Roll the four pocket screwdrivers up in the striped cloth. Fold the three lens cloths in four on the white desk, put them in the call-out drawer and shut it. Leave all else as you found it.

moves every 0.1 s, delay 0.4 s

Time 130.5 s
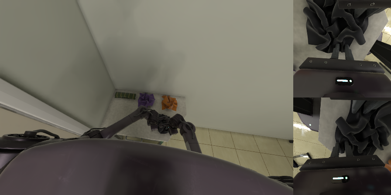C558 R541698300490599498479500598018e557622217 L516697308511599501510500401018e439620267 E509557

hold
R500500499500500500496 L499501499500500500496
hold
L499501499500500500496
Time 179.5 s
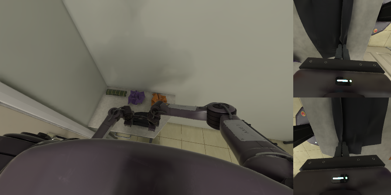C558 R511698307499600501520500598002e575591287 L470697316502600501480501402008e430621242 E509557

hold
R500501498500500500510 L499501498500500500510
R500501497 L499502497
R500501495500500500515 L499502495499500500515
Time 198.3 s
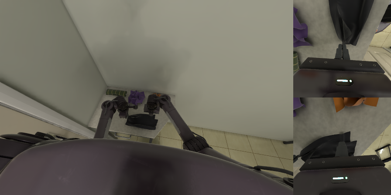C558 R510686329500600500599500484004e554617258 L461686326502600500489500401002e444623244 E509557

R501513501
R501516500
R501512499
R500506499
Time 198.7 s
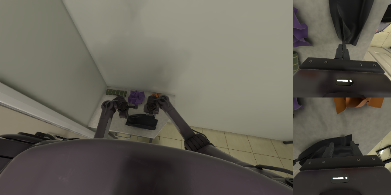C558 R510691330500600500599500484054e555616261 L461686326502600500489500401002e444623244 E509557

R500504499
R500503499
hold
hold
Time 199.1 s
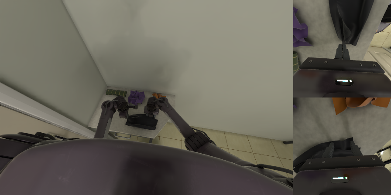C558 R510697330500600500599500484054e556615263 L461686326502600500489500401002e444623244 E509557

hold
R501501499500500500493
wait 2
R500501499500500500504
hold
R501501498
hold
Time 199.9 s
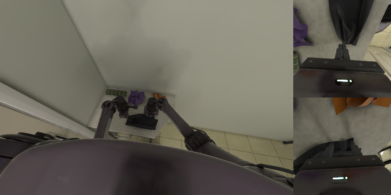C558 R510698331500600500599500484054e556614264 L461686326502600500489500401002e444623245 E509557

hold
R501501498500500500493
hold
hold
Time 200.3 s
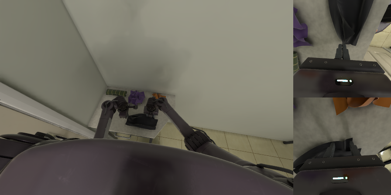C558 R510698331500600500599500484048e556614264 L461686326502600500489500401002e444623245 E509557

hold
hold
hold
R501501498500500500494
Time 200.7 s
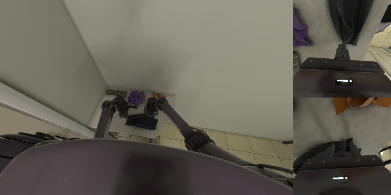C558 R510698331500600500599500484047e556614264 L461686326502600500489500401002e444623245 E509557

hold
hold
hold
R502501498500500500494
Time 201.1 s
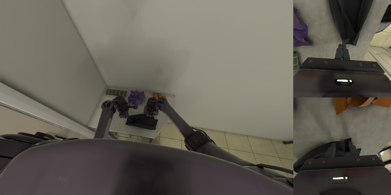C558 R509698331500600500599500484041e556614264 L461686326502600500489500401002e444623245 E509557

hold
hold
hold
R501501498500500500494
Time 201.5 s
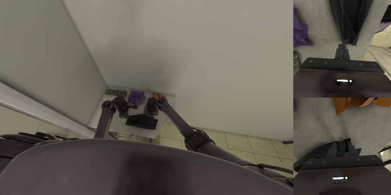C558 R509698331500600500599500484030e556614264 L461686326502600500489500401002e444623245 E509557

hold
hold
hold
R501501498500500500494
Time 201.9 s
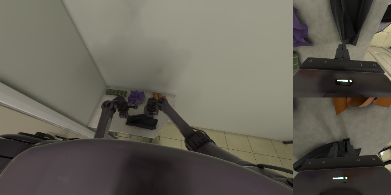C558 R510698331500600500599500484024e556614263 L461686326502600500489500401002e444623245 E509557

hold
R501501498500500500494
hold
R502501498500500500495
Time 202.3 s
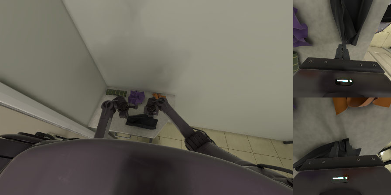C558 R510698331500600501599500484018e556614263 L461686326502600500489500401002e444623245 E509557

hold
hold
R502501499499500499495
R502501499499500499495
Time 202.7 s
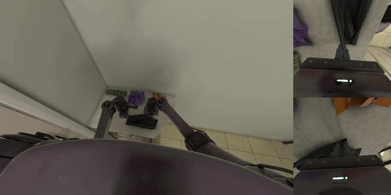C558 R509698331499600501599501484010e556614263 L462686326502600500489500401002e444623245 E509557

hold
hold
hold
R503501498
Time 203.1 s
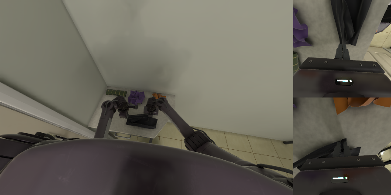C558 R509698331500600500599500484009e556614264 L462686326502600500489500401002e444623245 E509557

R502499498
R501492496
R500483495
R499479495
R498478495
R498478495
R498480495
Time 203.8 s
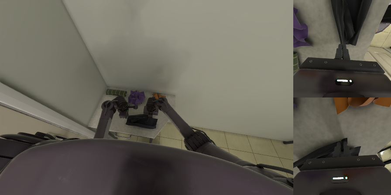C558 R509696330500600500599500484008e556615263 L462686326502600500489500401002e444623244 E509557

R498488497
hold
hold
hold
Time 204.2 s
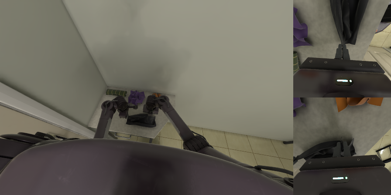C558 R508687328500600500599500484008e554617259 L461686326502600500489500401002e444623244 E509557

hold
hold
hold
R501499499 Le502500498
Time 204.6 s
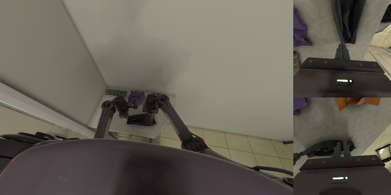C558 R508684328500600500599500484008e552617258 L461686326502600500489500401002e444623244 E509557

hold
Le502500493
hold
Le501499493
hold
Le500499495
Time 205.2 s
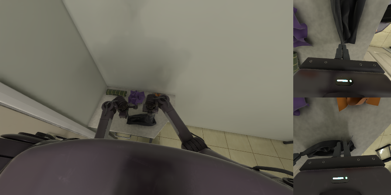C558 R508684328500600500599500484008e552617258 L461686326502600500489500401002e445623243 E509557

Re500501498
Re497503492
Re496505488
R500499499501500500500e497504489
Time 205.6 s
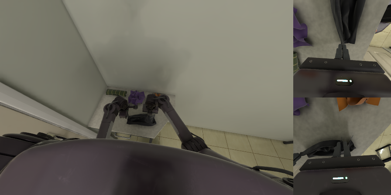C558 R508684328500600500599500484008e552617258 L462686326502600500489500401002e445623240 E509557

Re498503490
Re497502491
hold
Re497502494
